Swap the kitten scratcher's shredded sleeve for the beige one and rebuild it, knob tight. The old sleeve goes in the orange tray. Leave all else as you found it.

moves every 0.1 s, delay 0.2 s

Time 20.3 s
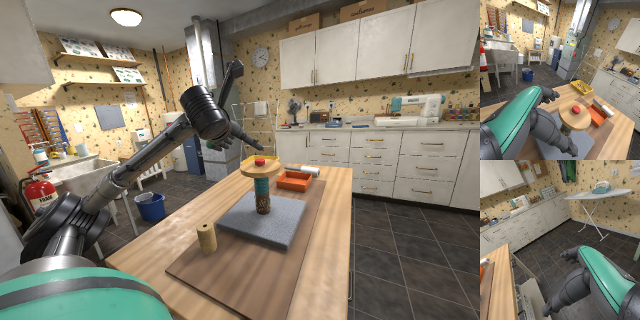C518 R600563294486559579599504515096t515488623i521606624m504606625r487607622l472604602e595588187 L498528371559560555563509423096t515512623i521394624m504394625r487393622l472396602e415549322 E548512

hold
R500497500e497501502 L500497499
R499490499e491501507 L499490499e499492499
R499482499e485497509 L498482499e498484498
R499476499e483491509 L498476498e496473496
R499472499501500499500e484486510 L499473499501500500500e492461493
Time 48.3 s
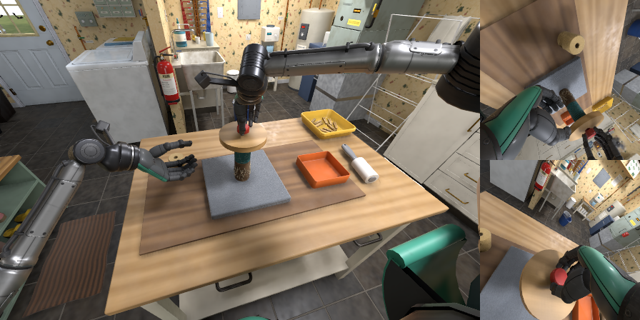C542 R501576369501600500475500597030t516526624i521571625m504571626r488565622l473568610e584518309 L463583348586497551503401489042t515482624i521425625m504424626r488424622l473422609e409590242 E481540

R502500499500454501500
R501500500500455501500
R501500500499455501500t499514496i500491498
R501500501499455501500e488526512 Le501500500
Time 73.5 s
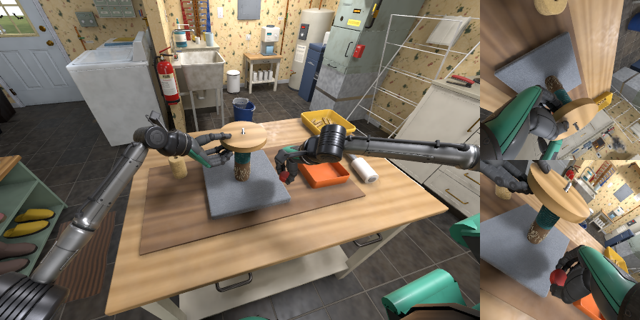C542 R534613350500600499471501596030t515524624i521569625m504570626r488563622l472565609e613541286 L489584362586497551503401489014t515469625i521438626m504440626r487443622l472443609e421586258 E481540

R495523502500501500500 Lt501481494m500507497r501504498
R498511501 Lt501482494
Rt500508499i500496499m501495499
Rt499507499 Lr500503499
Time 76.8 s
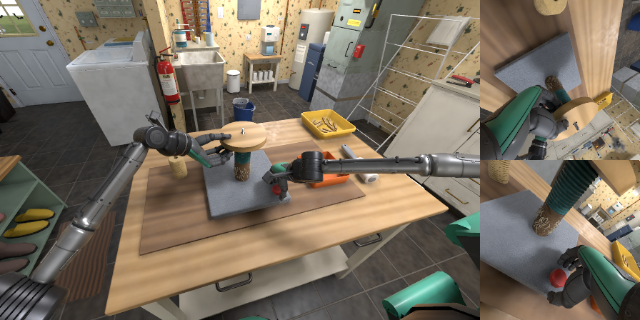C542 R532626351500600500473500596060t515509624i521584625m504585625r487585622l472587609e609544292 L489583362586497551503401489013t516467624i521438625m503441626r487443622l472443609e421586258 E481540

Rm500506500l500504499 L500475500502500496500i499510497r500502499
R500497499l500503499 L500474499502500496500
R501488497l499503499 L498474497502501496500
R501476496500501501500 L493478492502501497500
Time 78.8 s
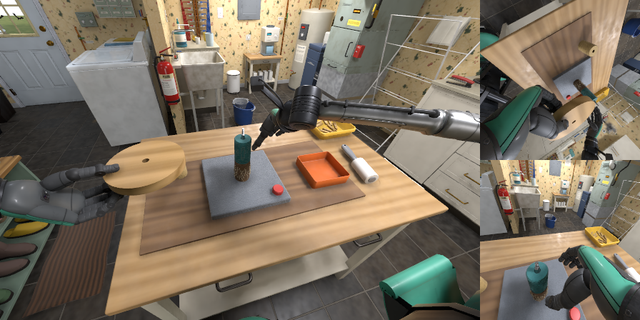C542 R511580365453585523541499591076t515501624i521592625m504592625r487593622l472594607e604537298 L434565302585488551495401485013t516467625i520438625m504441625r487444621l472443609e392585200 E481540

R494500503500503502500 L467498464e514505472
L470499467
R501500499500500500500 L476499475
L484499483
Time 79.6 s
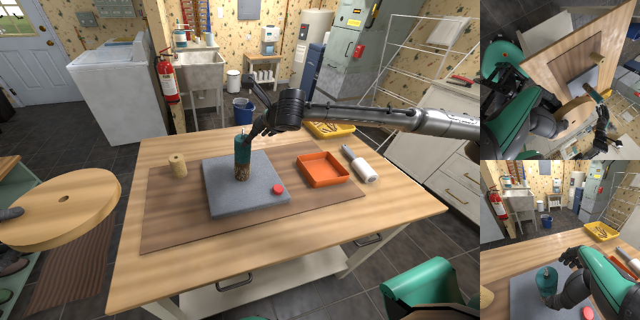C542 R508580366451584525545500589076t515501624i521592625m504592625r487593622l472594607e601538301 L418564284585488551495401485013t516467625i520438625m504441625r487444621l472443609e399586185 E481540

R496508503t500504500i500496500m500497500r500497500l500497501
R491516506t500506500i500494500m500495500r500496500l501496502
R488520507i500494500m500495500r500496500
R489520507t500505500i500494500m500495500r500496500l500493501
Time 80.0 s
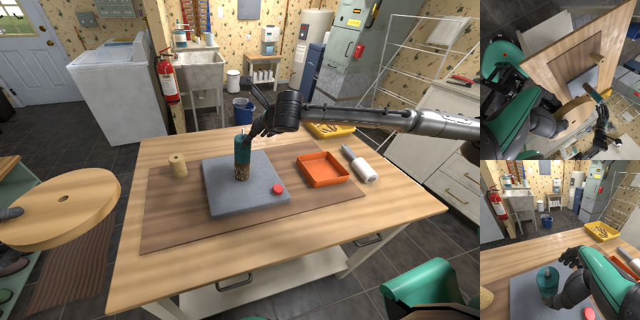C542 R506585368451584525545500589067t515506624i521587625m504589625r487590622l472591608e598539303 L418564284585488551495401485013t516467625i520438625m504441625r487444621l472443609e399587185 E481540

R490518505t500505500i500495500m500495500r500496500l500496500
R492514503t500505500i500495500m500495500r500495500
R496507502t500505500i500495500m500495500r500495500
Rt500504500i500495500m500495500r500495500l499503498
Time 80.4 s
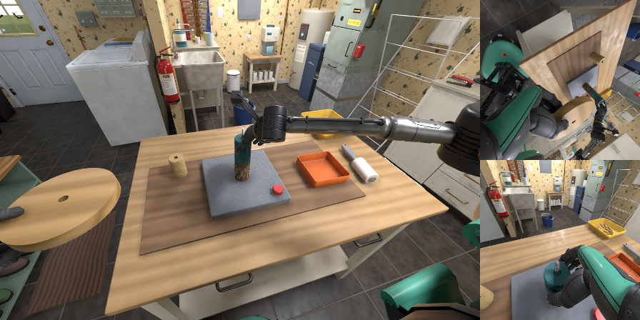C542 R502592370452584524545500589055t515511624i521581625m504583625r487584622l474583611e594542306 L418564284585488551495401485013t516467625i520438625m504441625r487444621l472443609e399586185 E481540

Rt500499500i500495500m500495500r500495500l499503498
Rt500499500i500501500m500495500r500495500l499503498
R500500500t500504500i500499500m500499500r500494500l499508498
Rt501513499i500496499
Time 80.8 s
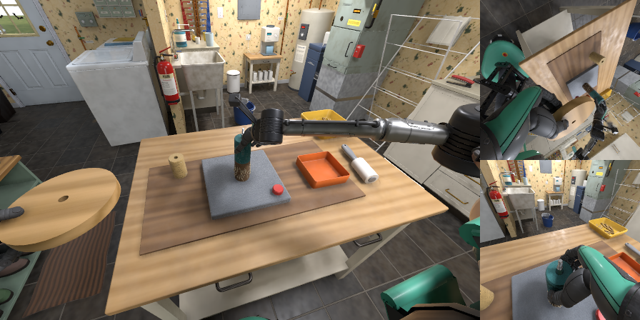C542 R502592370451584525545500589052t515511624i521578625m504578625r488579622l474582611e594542307 L418564284585488551495401485013t516467625i520438625m504441625r487444621l472443609e399587185 E481540

Rt501519498i500491499m500498499l499506498 Lt497480492i501510496m501507497
Rt501518498m500496499
Rt501517498i500489499m500493499r500497500
Rl500498501
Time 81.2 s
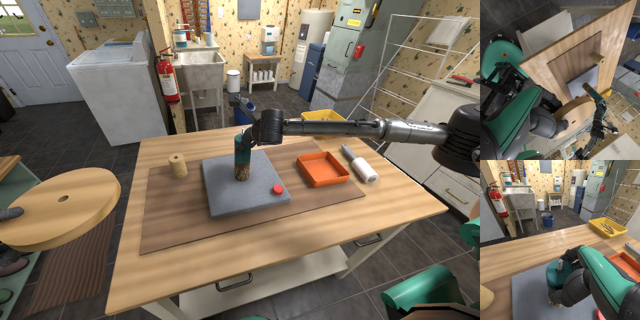C542 R502592370451584525545500589048t515516624i521578625m504579625r488574622l473590609e594542307 L418564284585488551495401485013t515468625i521439624m504441625r487443622l472443609e399587185 E481540

Rm500493499
Lt499479493i499508498
R500493500l500501500e501494500
R500481500
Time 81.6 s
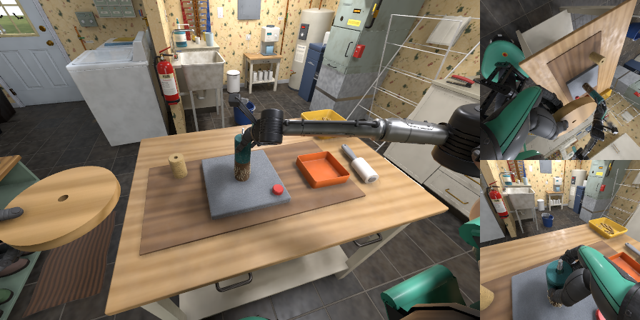C542 R502592370452584525545500589046t515516624i521576625m504577625r488572622l473588610e594542307 L418564284585488551495401485013t515468625i521439625m505441625r487443622l472443609e399586185 E481540

R500468500
R500457500
R500452500
R500450500e499482500
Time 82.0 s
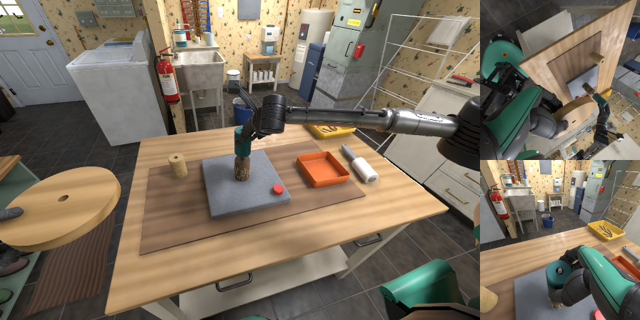C542 R502577370451584525545500589046t515515624i521576625m504577625r488572622l473588610e594538306 L418564284585488551495401485013t515468625i521439625m505441625r487443622l472443609e399586185 E481540

R500450499e499481500
R498451497e497484502
R491464485e494489503
R482483469e491491505
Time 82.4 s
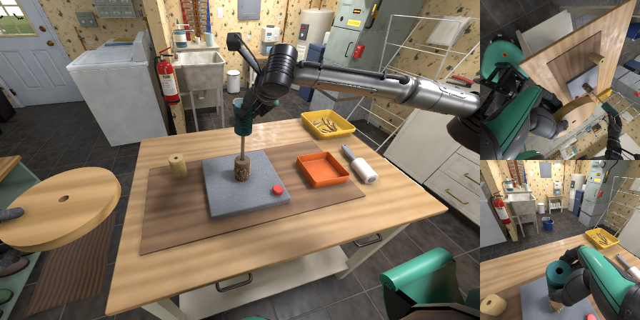C542 R501559369451584525545500589046t515516624i521576625m504577625r488572622l473588610e594531307 L418564284585488551495401485013t515468625i521439625m505441625r487443622l472443609e399587185 E481540

R477505460e489497507
R478523460e488502508
R481536465 Lt500479493i500509497
R483541471
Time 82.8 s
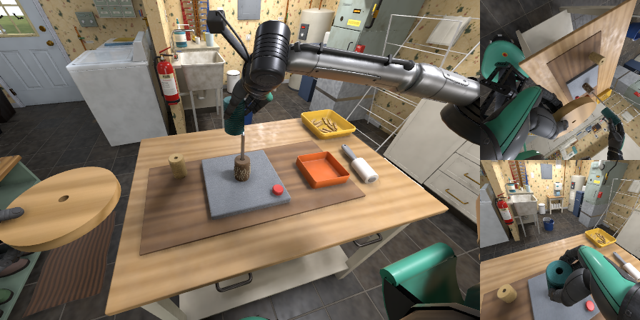C542 R493559354452584525545500589046t515516624i521576625m504577625r488572622l473588610e589529309 L418564284585488551495401485013t515468625i521439625m505441625r487443622l472443609e400587185 E481540

R486546475
R488548478
R491550482e487519506
R494551487e489518505
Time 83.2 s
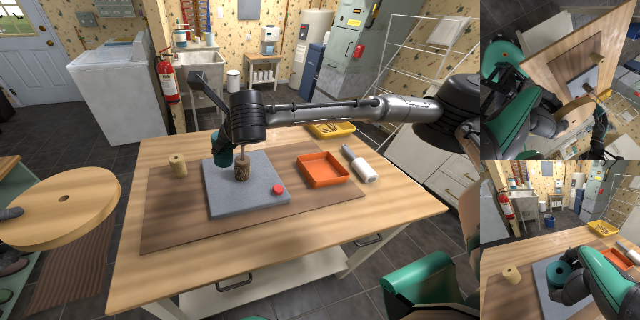C542 R486582342451584525545500589046t515516624i521576625m504577625r488572622l473588610e583536313 L418564284585488551495401485013t515468625i521439625m505441625r487443622l472443609e399587185 E481540

R496552492e491521503
R498553496e492522502
R500544499
R501535499
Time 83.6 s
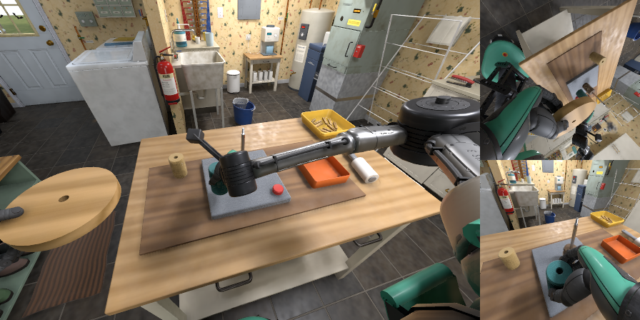C542 R484602339451584525545500589046t515516624i521576625m504577625r488572622l473588610e578545315 L418564284585488551495401485013t515468625i521439625m505441625r487443622l472443609e399586185 E481540

R501524499
R501516499
R501510500t500508499i500495499m500498499
R500504500501499500500t501500500i500499500m500499500l500501500
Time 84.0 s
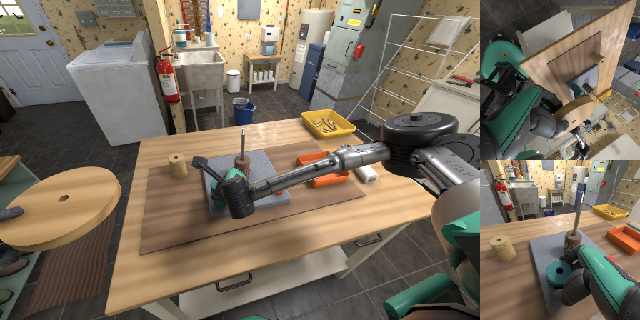C542 R485614339451584524545500589046t515516624i521576625m504577625r488572622l473588610e577551314 L418564284585488551495401485013t515468625i521439625m505441625r487443622l472443609e399587185 E481540

Rt500499500i500501500m500501500r500501500
R500500499500500500500t500499500i500502500m500502500r500502500l500502499
R500500500t500499500i500502500m500502500r500503500l500502499
Rt500498500i500502500m500502500r500504500l500503499 Lt501479492r501503499
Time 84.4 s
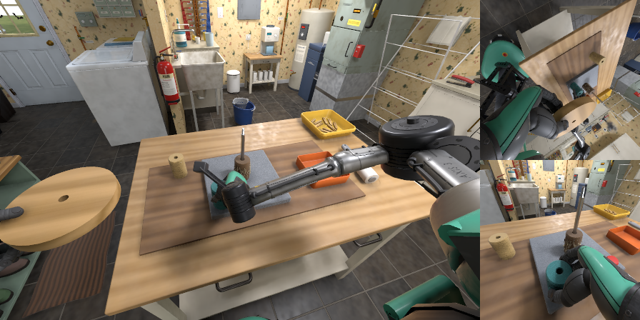C542 R484615339451584525544499590051t515513625i521579625m504580626r488573622l473589609e577552314 L418564284585488551495401485013t515468625i521439625m505441625r487443622l472443609e399587185 E481540

Rt500492500i500509500m500507500r500512500l500508497
Rt500487500i500513500m500512500r500518500l500510495
Rt500490500
Rt500495500l500504498
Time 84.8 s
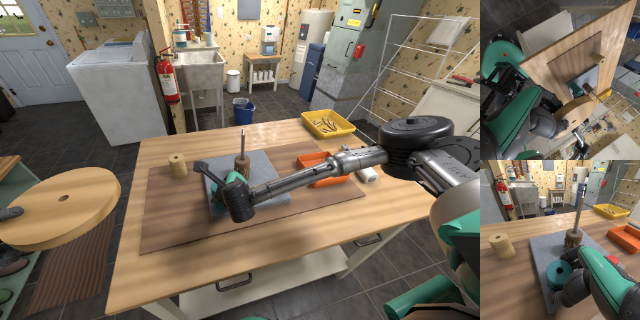C542 R484615339451584525544499590066t515506625i521587626m504587626r487585622l473597606e577552314 L418564284585488551495401485013t516468625i521439625m505441625r488444622l472443609e399587185 E481540

Rl499502499
R504495498l499500500
R511489494l500498501
R519481490l500499501e520487494
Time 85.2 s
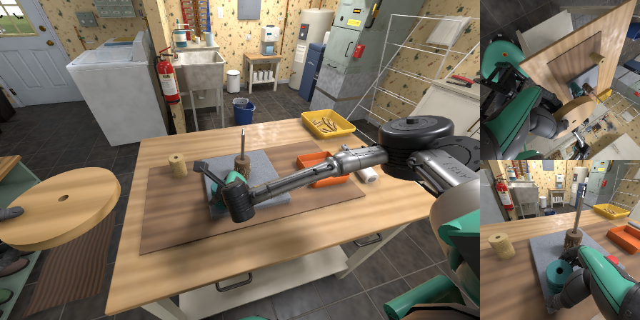C542 R485614339451584525544499590076t515501625i521592625m504592626r487593622l473598606e578551314 L418564284585488551495401485013t516468625i521439625m505441625r488444622l472443609e400587185 E481540

R526473487l500499501
R531471492l500498501
R533475505
R532484521
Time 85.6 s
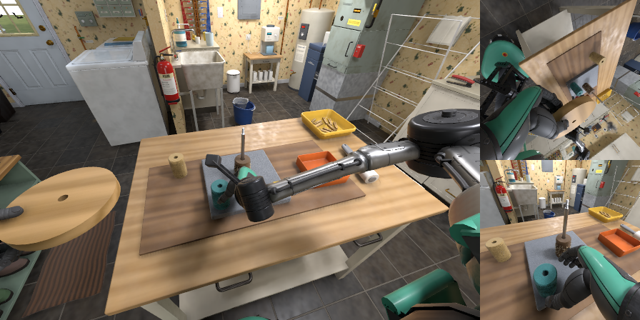C542 R497602335451584525544499590076t515501625i521592625m504592626r487593622l473595607e590545309 L418564284585488550495401485013t516468625i521439625m505441625r488444622l472443609e399586185 E481540

R528493535
R525498542499501500500e519492484
R525499544e514493487
R518501542e507496494
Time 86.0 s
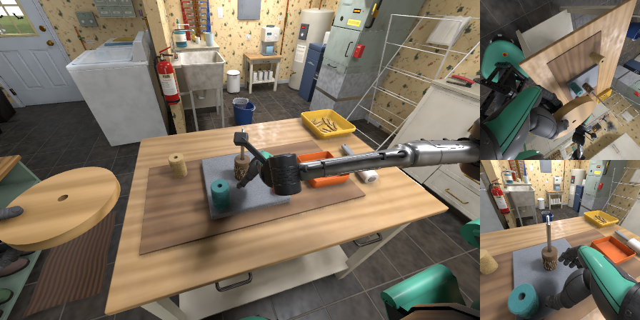C542 R508600348451584524545500589076t515501625i521592625m504592626r487593622l473595607e602541300 L418564284585488551495401485013t516468625i521439625m505441625r488444622l472443609e399586185 E481540

R507505538e495499505
R495507530
R488508519
R488506508
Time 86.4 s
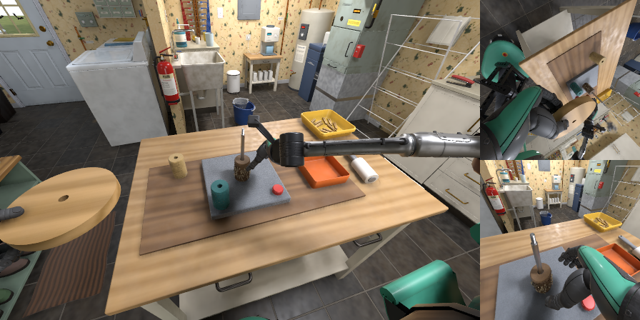C542 R511602364451584524545500589076t515501625i521592625m504592626r487593622l473595607e601541301 L418564284585488551495401485013t516468625i521439625m505441625r488444622l472443609e399587185 E481540

R493502502
hold
hold
hold
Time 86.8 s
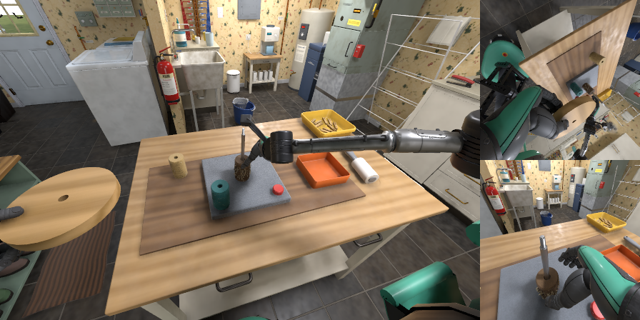C542 R508603366451584525545500589076t515501625i521592625m504592626r487593622l473595607e598542304 L418564284585488551495401485013t516468625i521439625m505441625r488444622l472443609e399587185 E481540

hold
R496507502t500501500i500497500m500497500r500498500l500498501
R492515503t500504500i500495500m500495500r500496500l500496502
R489519504l500496502
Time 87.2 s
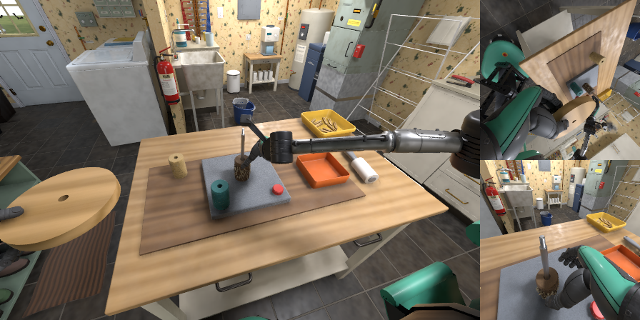C542 R508604367452584525545500589076t515501625i521592625m504592626r487593622l473594607e597542304 L418564284585488551495401485013t516468625i521439625m505441625r488444622l472443609e399587185 E481540

R489518505t500504500i500495500m500495500r500496500l500496501
R491516505t500503500i500495500m500495500r500496500l500494501
R493513504t500503500i500495500m500495500r500496500l500497500e489502507
R496507502t500504500i500495500m500495500r500496500l499500499e494500504
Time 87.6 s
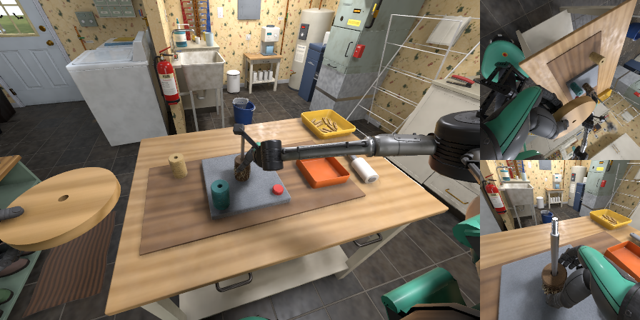C542 R503612369451584525545500589064t515506625i521585625m504585626r488587622l473585610e591546308 L418564284585488551495401485013t516468625i521439625m505441625r488444622l472443609e399587185 E481540

Ri500495500m500495500r500495500l499503498
Rt500504500i500495500m500495500r500495500l499504498
Rt500504500i500495500m500494500r500495500l499504498
Rt500504500i499500500m500499500r500495500l499506498
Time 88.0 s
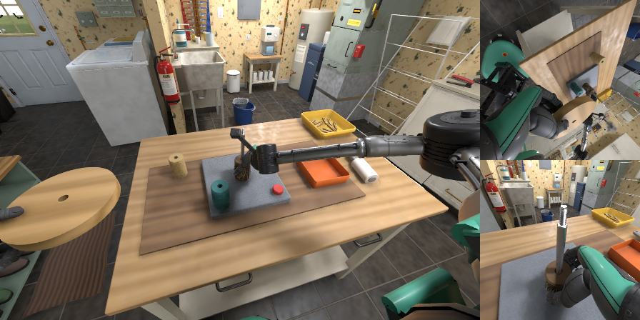C542 R502614369451584525545500589054t515510625i521579625m504579626r488581622l474582611e590546309 L418564284585488551495401485013t516468625i521439625m505441625r488444622l472443609e399587185 E481540

Rt500499500i500501500r500495500l499508498
Rt500506499i500496499m500498499r500494500
Rt501513499i500492499m500495499
Rt501518498i500490499m500494499l500501500
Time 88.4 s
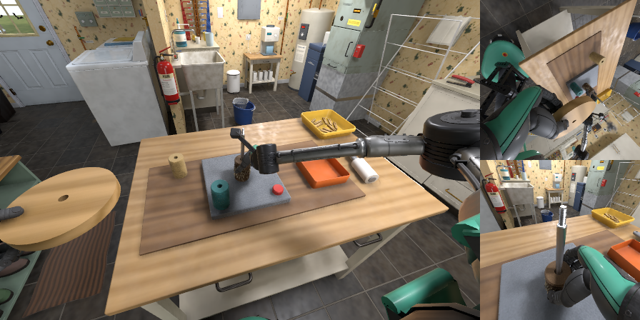C542 R502614369451584525545500589052t515512625i521579625m504579626r488575622l473589609e590546309 L418564284585488551495401485013t516468625i521439625m505441625r488444622l472443609e399587185 E481540

Rt501516498m500494499
Rt501517498i499489499m501492499r500497500
Ri499488498m501491498
R500493500
R500482500500499500500
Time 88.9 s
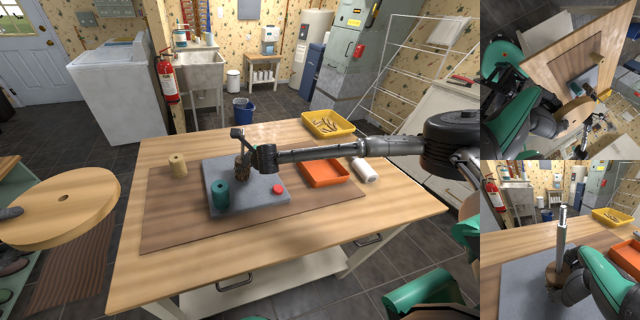C542 R502614369451584525545500589046t515515624i521576625m504577626r488571622l473589609e590546309 L418564284585488551495401485013t516468625i521439625m505441625r488444622l472443609e399587185 E481540

R500470500
R500459499
R500453499e506481497
R500452500
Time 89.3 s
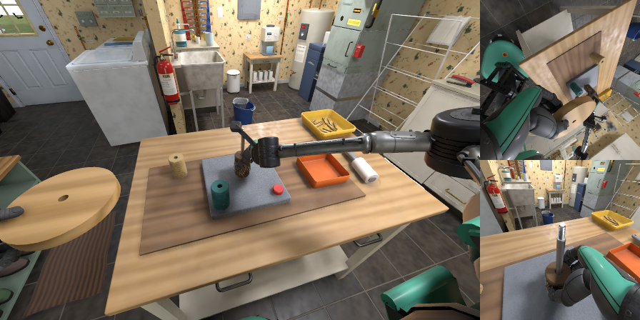C542 R502602369451584524545500589045t515515624i521575625m504576625r488570622l473589609e592542307 L418564284585488551495401485013t516468625i521439625m505441625r488444622l472443609e399586185 E481540

R499452500
R500451500
R500451500
R500452500e500484499
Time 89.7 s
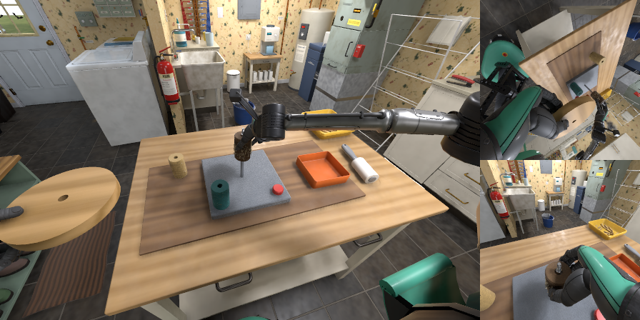C542 R502584369451584524545500590045t515515625i521575625m504576625r488570622l473589609e595535306 L418564284585488551495401485013t516468625i521439625m505441625r488444622l472443609e399586185 E481540

R500452500e499482498
R500452500e498483499
R510460500500502500500
R527473501500504500500
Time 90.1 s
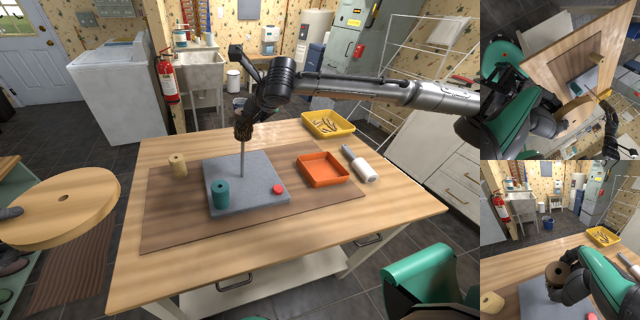C542 R502561369451584524545500590045t515515625i521575625m504576625r488570622l473589609e595528306 L418564284585488551495401485013t516468625i521439625m505441625r488444622l472443609e399587185 E481540

R542489501500506500500
R549503501500507500500
R550514501500508500500
R548520502500508500500
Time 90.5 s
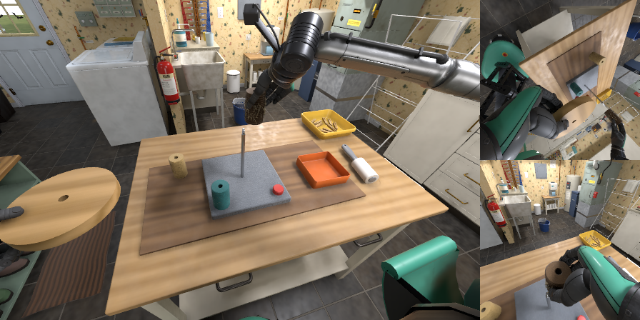C542 R515554370453584528551500586045t515515625i521575625m504576625r488570622l473589609e604529298 L418564284585488551495401485013t516468625i521439625m505441625r488444622l472443609e400587185 E481540

R546523501500508500500
R546524501500508499500
R547524501500508500500
R547524501500508500500t501516497i500491499m500494499
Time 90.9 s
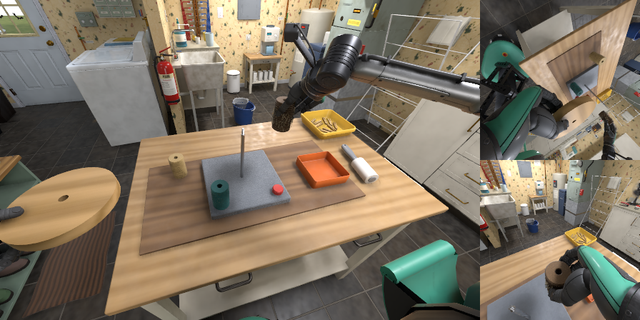C542 R539565371457584534562500579045t515515625i521575625m504576625r488570622l473589609e614534286 L418564284585488551495401485013t516468625i521439625m505441625r488444622l472443609e399587185 E481540

R547524501500508500500
R546525501500508500500
R543528501500508500500
R539533501500507499500
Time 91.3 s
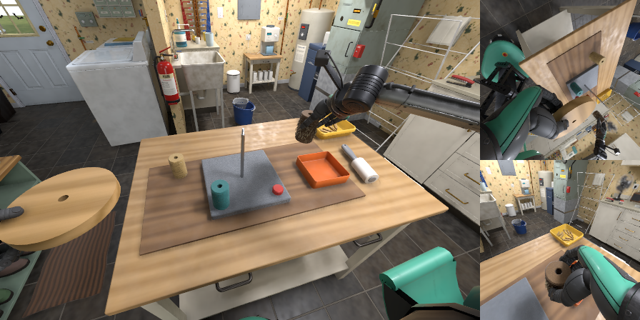C542 R557574372461584538570500572045t515516624i521576625m504576626r488570622l473589609e620537274 L418564284585488551495401485013t516468625i521439625m505441625r488444622l472443609e399587185 E481540

R530538500500506499500e503505488
R517542500
R507539500
R502529500
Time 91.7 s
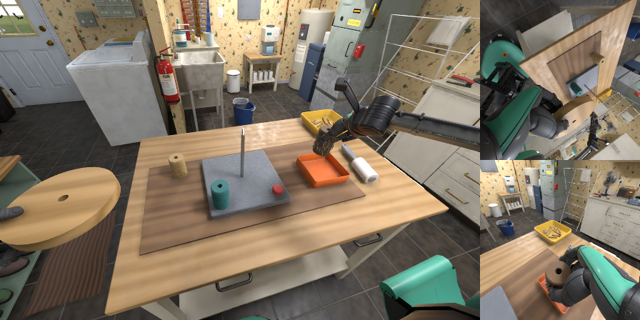C542 R572589373465584542576499565045t515516624i521576625m504576626r488570622l473589609e621539269 L418564284585488551495401485013t516468625i521439625m505441625r488444622l472443609e399587185 E481540

R501518499
R500507499
hold
Lt499479493m500507498
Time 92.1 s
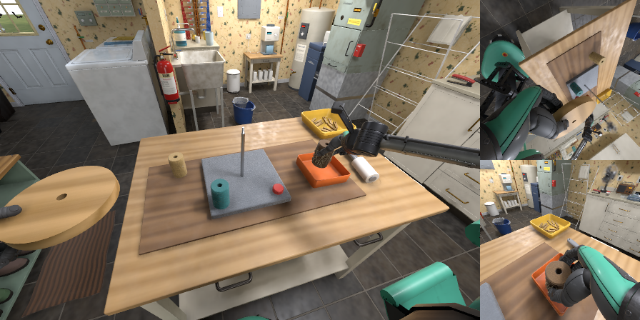C542 R573600373465584542576499565045t515516624i521576625m504576626r488570622l473589609e621539271 L418563284585488551495401485013t516468625i521439625m505441625r488444622l472443609e399586185 E481540

hold
hold
hold
R508503508
R516509517
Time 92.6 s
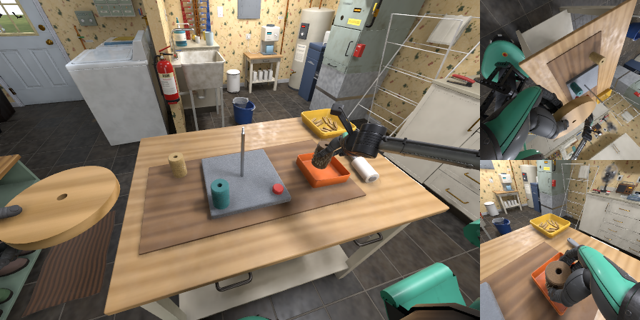C542 R573600373465584542576499565045t515516624i521576625m504576626r488570622l473589609e621539271 L418563284585488551495401485013t516468625i521439625m504441625r488444622l472443609e399586185 E481540

R520521520
R519530518
R512532511
R504528503
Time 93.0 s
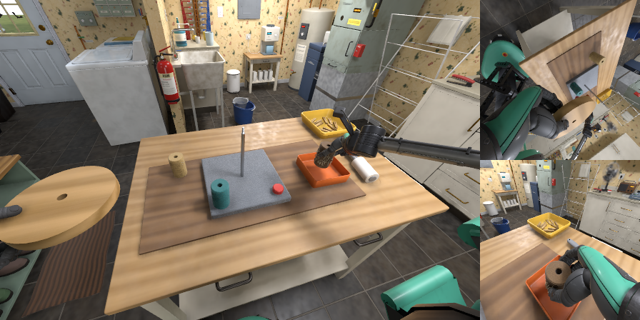C542 R580609381465584542576500565045t515516624i521576625m504576626r488570622l473589609e619540275 L418563284585488551495401485013t516468625i521439625m504441625r488444622l472443609e399586185 E481540

R500521499e496501510
R500515499t502512499i500492499m500495499e496500508
R500506500t501504500i500497500m500498500e499499504
Rt500499500i500501500m500501500r500501500e500499501
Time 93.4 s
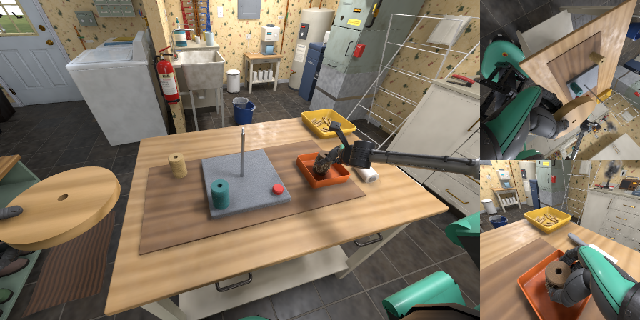C542 R581619382465584542576499565045t515516624i521576625m504576626r488570622l473589609e617541280 L418564284585488551495401485013t516468625i521439625m504441625r488444622l472443609e399587185 E481540

Ri500501500r500502500l500501500
Rt500499500i500502500m500502500r500503500l500502499
Rt500499500i500502500m500502500r500503500l500503499
Rt500495500i500506500m500507500r500507500l500506498
